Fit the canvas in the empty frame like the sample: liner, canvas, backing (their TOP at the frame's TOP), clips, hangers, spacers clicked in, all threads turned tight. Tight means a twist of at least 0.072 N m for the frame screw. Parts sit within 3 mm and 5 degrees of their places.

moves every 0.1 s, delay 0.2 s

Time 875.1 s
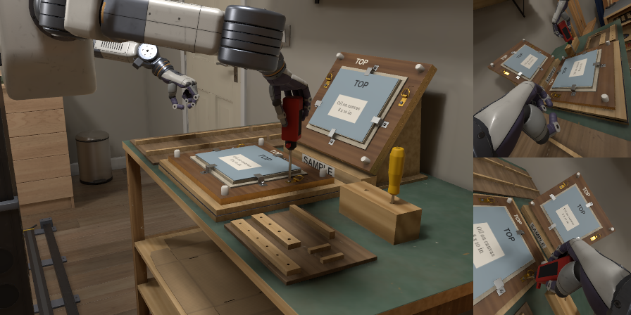C518 R531571550512599494560498580035t504520624i520568624m504572625r488576621l473568610e506515450 L460583634519597483410524537005t517467606i518439608m506457574r491460565l478461559e351528657

Rt521549478
Rt522550478
Rt523550478
hold
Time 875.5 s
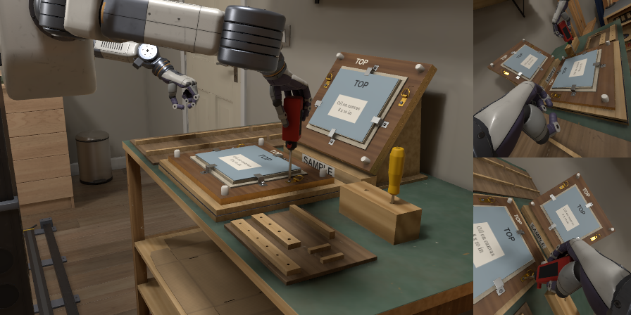C518 R531571549512599494560497580034t503520623i522567624m505572625r488577621l473568610e506515449 L460583634519597483410524537005t517467606i518439608m506457574r491460565l478461559e351528656

Rt524550477
hold
Rt524551476
hold
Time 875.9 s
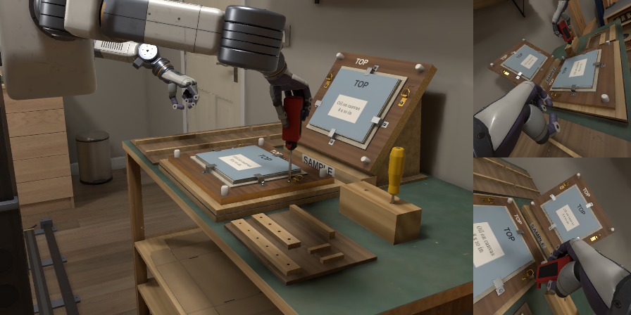C518 R531571549512599494559497580034t505520624i522567624m505572625r488576621l473568610e506515449 L460583634519597483410524537005t517467606i518439608m506457574r491460565l478461559e351528656

hold
hold
hold
hold
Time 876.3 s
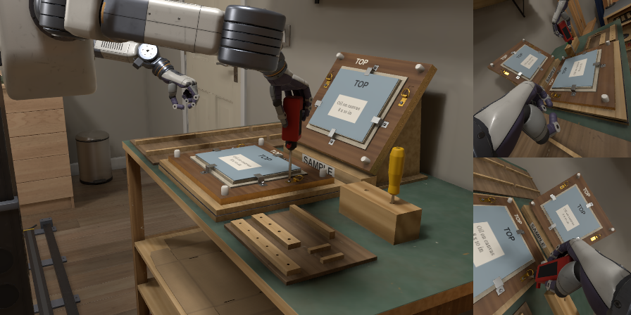C518 R531571549512599494559498581035t507520624i522567624m505572625r488576621l473568610e506515450 L460583634519597483410524537005t517467606i518439608m506457574r491460565l478461559e351528656

hold
hold
R500503499500499500500
R500501499500495500500
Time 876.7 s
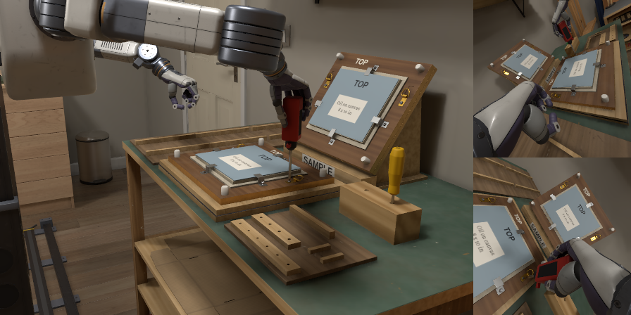C518 R531571549512599494559498581035t507520624i522568624m505572625r487576621l473568610e506515450 L460583634519597483410524537005t517467606i518439608m506457574r491460565l478461559e351528656

R500499498500490500500
R499497498500487500500
R498496498500484500500t519550475i498477492m498485495r500490498
R498495499500483500500
